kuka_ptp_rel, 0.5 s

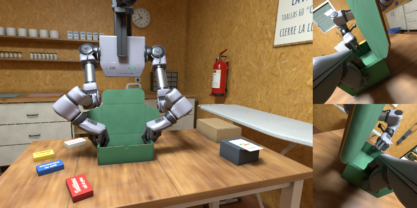R joints 33 -11 73 35 -108 -78, 526 -62 50, -9 8 -99, -11 99 9, 3, tips 13 40 123, 21 58 125, 5 58 125, -12 43 56, -28 40 51. L joints 22 7 91 58 -103 -63, 498 160 53, -8 -22 -97, -15 97 -21, 5, tips 15 -39 123, 21 -58 124, 5 -58 124, -12 -43 55, -28 -40 51. Torso joints 458. Base. Camera 1334 123 380, -98 8 -17, 7 100 2

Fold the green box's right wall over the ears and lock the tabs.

R: PTP_REL {A1 -0.25, A2 0.01, A3 0.45, A4 0.02, A5 -0.24, A6 0.12}
R: GRIP(0.0)
L: PTP_REL {A1 3.59, A2 -1.71, A3 -7.30, A4 -3.17, A5 -3.33, A6 1.27}
L: GRIP(0.0)
L: SET_thumb({thumb_x 0.0, thumb_y -2.3, thumb_z -2.5})
